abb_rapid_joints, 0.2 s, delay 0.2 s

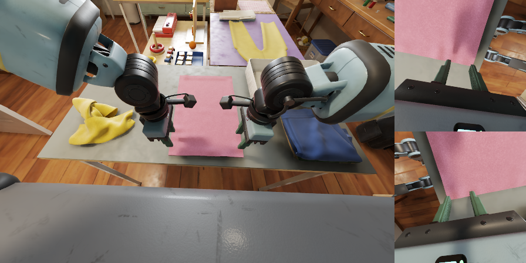R joints 125 41 -96 126 -89 81 -5, 400 -128 60, -1 8 -100, 100 0 -1, 43. L joints 162 19 -137 124 115 -41 169, 398 96 61, -1 -10 -99, -100 -1 1, 43. Torso joints 344. Base. Camera 202 3 428, 51 2 -86, 4 -100 0
T_ROB_R: MoveAbsJ [125.3,41.0,-95.9,126.3,-88.9,80.9,-5.1], vmax, fine, tool0;
T_ROB_R: g_MoveTo 42.8;
T_ROB_L: MoveAbsJ [162.2,19.0,-136.7,124.4,114.9,-41.2,168.8], vmax, fine, tool0;
T_ROB_L: g_MoveTo 42.9;
Set_torso [343.8];
Set_base [0.0,0.0,0.0];

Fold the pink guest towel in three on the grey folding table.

T_ROB_R: MoveAbsJ [127.0,38.8,-94.1,115.6,-84.8,83.1,-13.7], vmax, fine, tool0;
T_ROB_L: MoveAbsJ [153.7,25.3,-126.1,113.6,113.9,-55.8,162.5], vmax, fine, tool0;
Set_torso [344.8];
Set_base [0.0,-0.1,0.0];
